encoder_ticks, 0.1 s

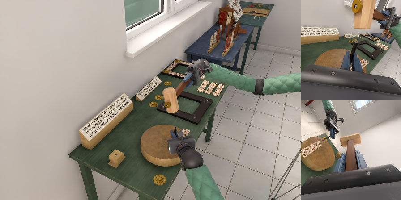R joints 43 33 -38 109 -67 48 -124, 747 13 1063, 5 100 -4, 23 3 97, 30. L joints 15 66 -29 127 -112 14 -3, 691 257 941, 69 -71 -17, -72 -70 1, 8. Torso joints 628. Base. Camera 375 1005 1688, 42 -71 -57, -86 -50 -1
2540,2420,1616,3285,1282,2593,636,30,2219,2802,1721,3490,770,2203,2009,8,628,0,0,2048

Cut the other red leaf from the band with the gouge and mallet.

2474,2410,1674,3316,1334,2624,485,20,2220,2802,1720,3490,771,2203,2008,0,628,0,0,2048
